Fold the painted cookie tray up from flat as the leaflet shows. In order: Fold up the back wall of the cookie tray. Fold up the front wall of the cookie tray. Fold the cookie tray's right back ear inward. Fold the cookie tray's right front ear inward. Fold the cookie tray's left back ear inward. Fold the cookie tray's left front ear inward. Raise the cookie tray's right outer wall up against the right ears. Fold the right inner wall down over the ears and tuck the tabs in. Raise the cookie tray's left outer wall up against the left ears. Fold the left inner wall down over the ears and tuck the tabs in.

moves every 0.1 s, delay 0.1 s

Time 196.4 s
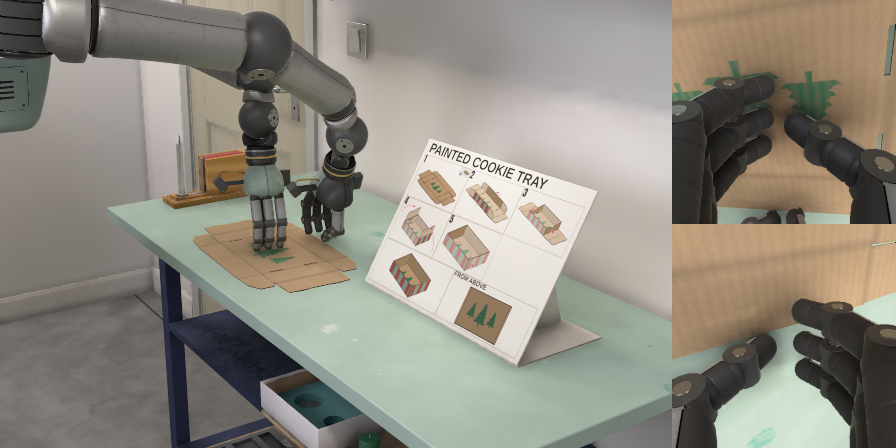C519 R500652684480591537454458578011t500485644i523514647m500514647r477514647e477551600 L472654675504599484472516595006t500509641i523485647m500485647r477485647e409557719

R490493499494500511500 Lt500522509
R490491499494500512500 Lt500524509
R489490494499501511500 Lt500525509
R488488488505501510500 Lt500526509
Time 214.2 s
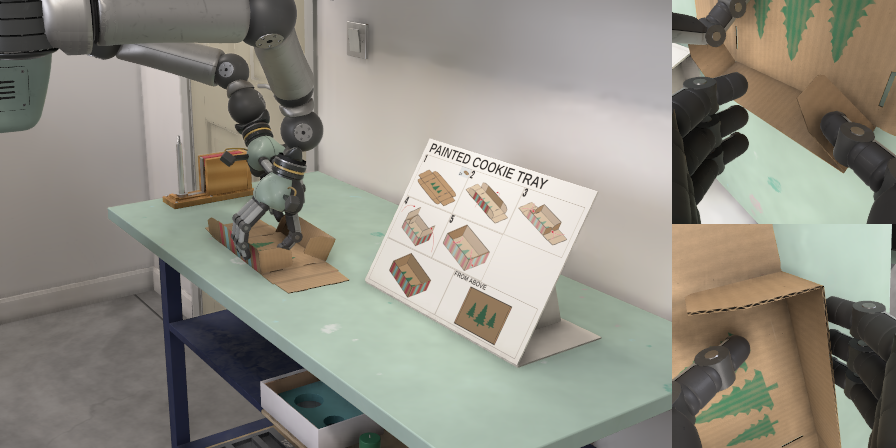C519 R472650650467594487413465466047t500468644i523532647m500532647r477532647e479539599 L481641685534571438465570562048t500534644i523468647m500468647r477468647e386565735

L509494502501500500500
L509473514504500501500
L497466515507500503500
L473476500509500505500t500500501
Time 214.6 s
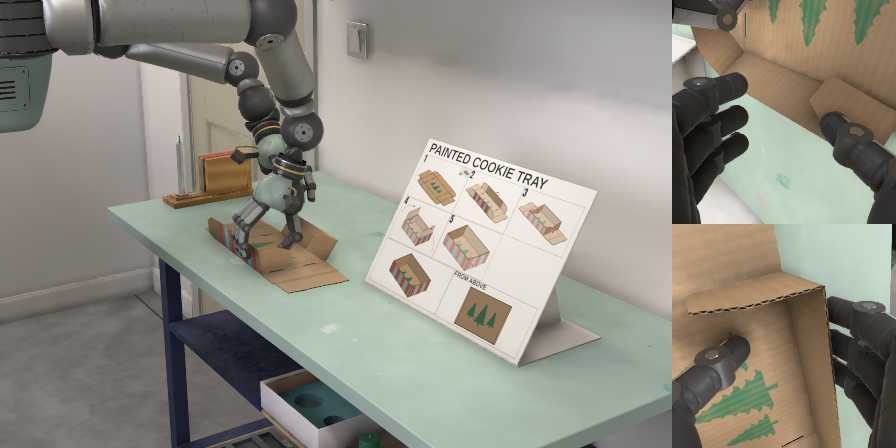C519 R472650650467594487413465466047t500468644i523532647m500532647r477533647e479539599 L485635688534574441464568564048t500533644i523468647m500468647r477468647e388560736

L454489489509500506500e475487518
L448498489509500505500
Rt500483502 L447502491509500505500
L447504491508500505500
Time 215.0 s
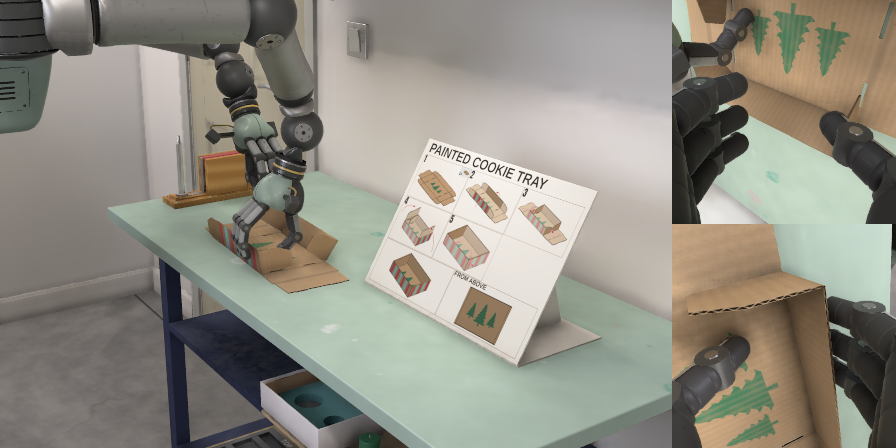C519 R472650650467594487413465466047t500467644i523532647m500532647r477533647e479539599 L465631685528583452459555573048t500534645i523468647m500468647r477468647e375556743

L449508489507500505500
L451514485505501504500
Rt500483502 L464519486
Rt500483502 L483523492
